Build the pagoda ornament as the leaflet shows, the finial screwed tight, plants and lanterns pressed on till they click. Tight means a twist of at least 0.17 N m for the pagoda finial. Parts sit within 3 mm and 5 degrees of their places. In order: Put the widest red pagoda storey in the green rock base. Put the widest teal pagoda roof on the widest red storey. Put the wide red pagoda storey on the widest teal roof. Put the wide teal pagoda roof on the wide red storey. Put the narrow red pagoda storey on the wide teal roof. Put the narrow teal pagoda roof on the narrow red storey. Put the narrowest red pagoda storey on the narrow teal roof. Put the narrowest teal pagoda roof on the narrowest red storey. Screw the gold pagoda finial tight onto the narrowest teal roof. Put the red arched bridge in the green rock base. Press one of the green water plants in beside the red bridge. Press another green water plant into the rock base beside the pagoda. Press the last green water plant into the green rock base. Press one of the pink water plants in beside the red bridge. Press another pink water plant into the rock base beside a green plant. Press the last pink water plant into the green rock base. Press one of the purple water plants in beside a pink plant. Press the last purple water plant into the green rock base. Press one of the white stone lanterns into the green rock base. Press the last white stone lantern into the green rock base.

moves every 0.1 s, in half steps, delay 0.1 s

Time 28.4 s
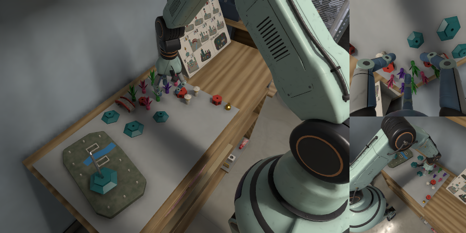C549 R494658424495600497406496533060t500462646i533519647m467519647e528532372

R554540594500540500500
R546544579500532500500
R534544558500522500500
R517536530502512500500
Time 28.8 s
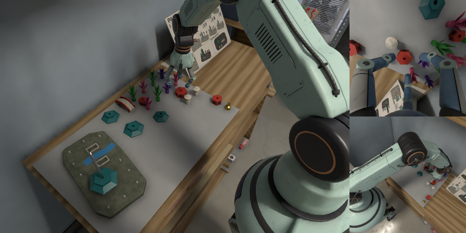C549 R505667443494600496419497558060t500462646i533519647m467519647e534545385

R505528509
R500516500
hold
R500502500500500500500
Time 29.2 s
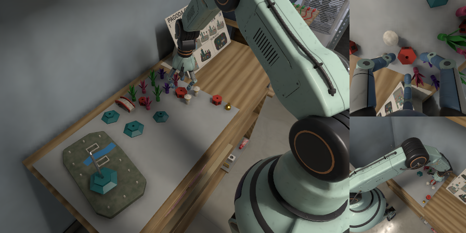C549 R506673445494600497421497561060t500462646i533519647m467519647e535551388

hold
hold
hold
R498508500
R498518500
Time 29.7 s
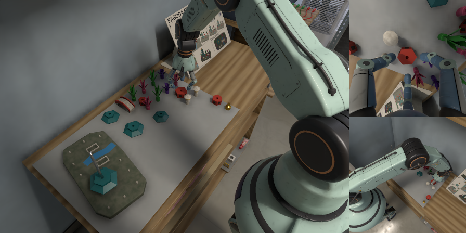C549 R506673446494600497421497561060t500462646i533519647m467519647e535552389

R500530500
R500536500
R500532500
R500526500
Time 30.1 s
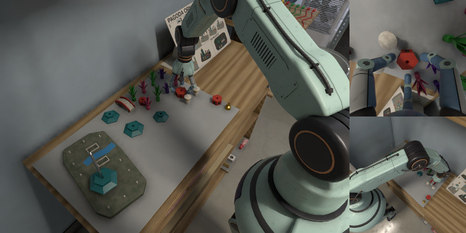C549 R506679446494600497421497561060t500462646i533519647m467519647e534555390

R500516500
R500508500
hold
hold
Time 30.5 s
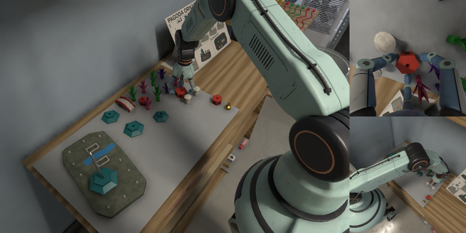C549 R506683446494600497421497561060t500462646i533519647m467519647e534558391

Rt500505500i496498500m505497500
hold
Ri495497500
Rt500504500i496497500m505497500
Rt500504500i496497500m505497500
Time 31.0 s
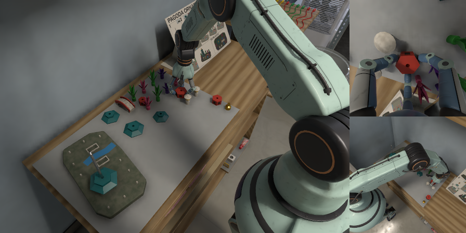C549 R506683446494600497421497561050t500467646i529517647m472517647e534558391

Rt500504500i496498500m505497500
Rt500499500i498499500m500499500
Rt500505498i494497497m507496497
Rt500510497i487493495m513492494
Rt500514495i483491493m518490492
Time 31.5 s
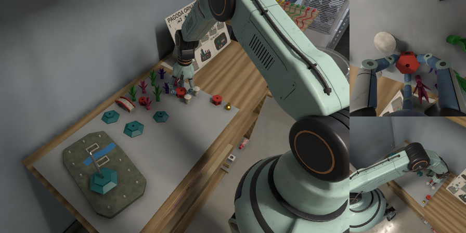C549 R506682446494600497421497561045t500469646i526515647m474515647e534558391

hold
hold
R498474498500496500500t500510497i487492495m514492494
R495444491500492500500t500509497i488493496m513492495
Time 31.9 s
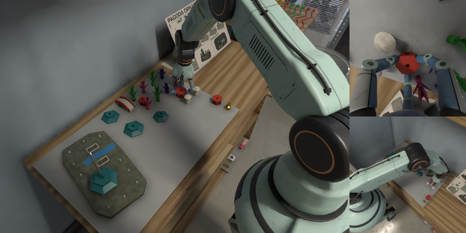C549 R506682445494600497421497561042t500470646i525515646m475515646e534558391

R485422472500484500500t500508498i490494497m511493496
R473416451500474500500
R461418433502466498500t500507498i491495497m510494497
R452424420502460498500m509495497
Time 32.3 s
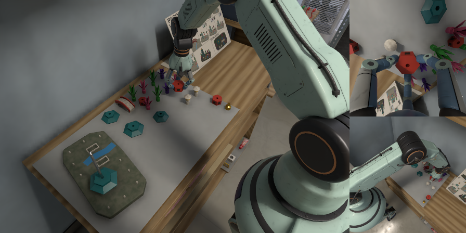C549 R502665438494600497412496548043t500470646i526514646m475514646e533545385

R449434412500454498500i492495497
R446440408500452498500t500507498
R444444403500448498500
R442448401498444498500i492496497m508495497
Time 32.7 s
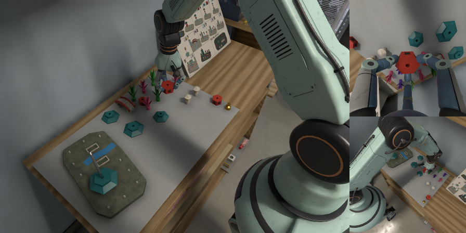C549 R489649416497600497401497510043t500470646i526514646m475515647e528527366

R442452401498444498500
R442456401498444498500
R442460401498442498500
R441460399498442500500
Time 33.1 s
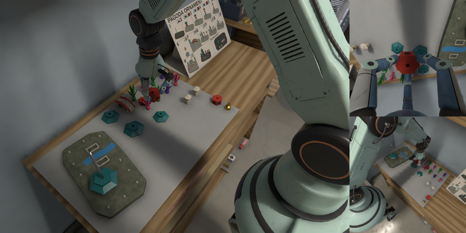C549 R476639394500600496406498466043t500470646i526514646m475514647e524519352

R443464399498444500500
R441464399498444500500
R441468399498446500500
R441470397496448500500
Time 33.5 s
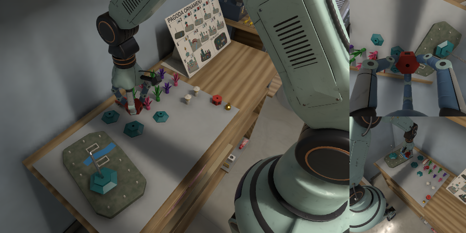C549 R463632371502600496428499430043t500470646i526514646m475514647e521515340

R439472397496452500500
R439474397498456500500
R442478401498462500500
R446482406496466500500
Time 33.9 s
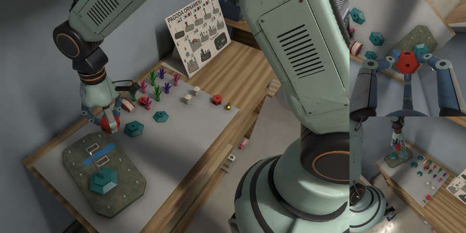C549 R450626349504600496456498410043t500470646i526514646m475514647e516515330

R454490421496476500500
R466498442498484500500
R481504468498492502500
R492508485498496502500
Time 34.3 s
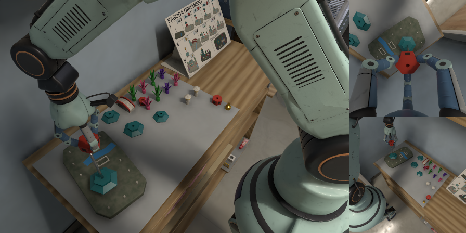C549 R443625336505600496469497405043t500470646i526514646m475515647e512516325

R498508496
R498504500
hold
R500500500
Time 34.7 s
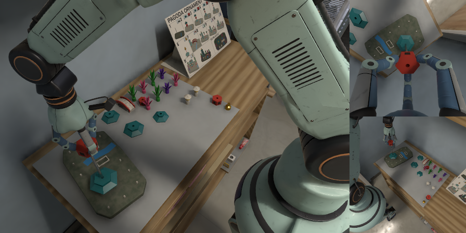C549 R442626335505600495470496405043t500470646i526514646m475514647e511517325

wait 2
R500502500500498500500
R500506500502498500500
R502510500
R502510500
